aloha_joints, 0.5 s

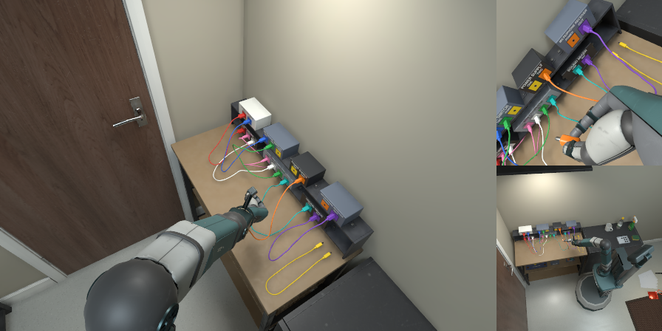R joints 54 11 131 -9 119, 395 -429 241, 89 -33 -32, -46 -56 -69, 0, tips 16 36 124, 16 57 125, 7 45 63. Torso joints 619. Base. Camera -18 -142 977, 54 -35 -76, -52 -86 3
[0.949, 0.184, 2.278, -0.160, 2.072, 0.00, 0.016, 0.036, 0.124, 0.016, 0.057, 0.125, 0.007, 0.045, 0.063, 0.619, 0.000, 0.000, 0.000]

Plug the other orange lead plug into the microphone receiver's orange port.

[1.128, 0.212, 2.274, -0.112, 2.447, 0.00, 0.018, 0.052, 0.119, 0.019, 0.040, 0.118, 0.007, 0.045, 0.063, 0.619, 0.000, 0.000, 0.000]
